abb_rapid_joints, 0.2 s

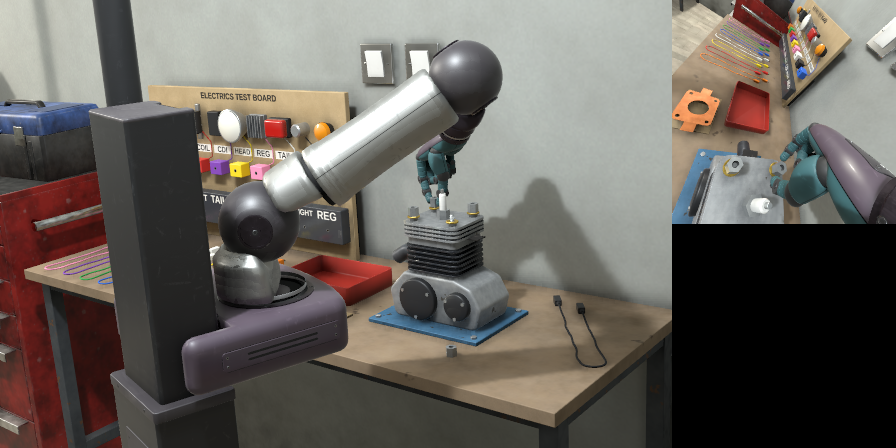R joints 34 58 77 90 -33 51 -44, 534 205 1020, -1 -2 -100, 14 99 -2, 14, tips 16 27 124, 15 67 125, 7 44 68, -10 41 61, -22 40 55. Torso joints 695. Base. Camera -523 -1169 1451, 50 82 -26, 84 -54 -7
MoveAbsJ [33.9,58.4,77.4,89.8,-33.2,50.6,-43.7], vmax, fine, tool0;
g_MoveTo 13.8;
Set_thumb [15.5,26.5,123.9];
Set_index [14.9,66.9,125.0];
Set_middle [6.8,43.7,68.4];
Set_ring [-9.9,40.5,61.0];
Set_little [-21.8,40.0,54.8];
Set_torso [694.9];
Set_base [0.0,0.0,0.0];

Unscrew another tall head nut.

MoveAbsJ [29.4,37.0,60.5,102.7,-33.1,25.8,-4.8], vmax, fine, tool0;
g_MoveTo 14.0;
Set_thumb [15.3,26.1,123.9];
Set_index [14.6,67.2,125.7];
Set_middle [6.8,42.7,72.4];
Set_ring [-10.0,40.5,64.5];
Set_little [-20.9,39.1,57.2];
Set_base [-0.1,0.1,0.0];
